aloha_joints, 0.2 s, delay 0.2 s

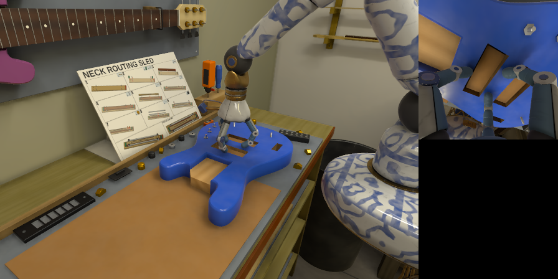R joints -29 30 -19 108 15 44 90, 491 105 65, 0 1 -100, 2 -100 -1, 58, tips 0 -39 138, 31 18 137, -31 18 137. Torso joints 591. Base. Camera 135 755 459, 50 -74 -45, -82 -57 3
[-0.499, 0.529, -0.334, 1.883, 0.258, 0.771, 1.573, 0.41, 0.000, -0.039, 0.138, 0.031, 0.018, 0.137, -0.031, 0.018, 0.137, 0.591, 0.000, 0.000, 0.000]

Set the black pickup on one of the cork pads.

[-0.511, 0.503, -0.347, 1.872, 0.241, 0.808, 1.589, 0.41, 0.000, -0.037, 0.139, 0.031, 0.018, 0.138, -0.031, 0.019, 0.137, 0.591, 0.000, 0.000, -0.001]
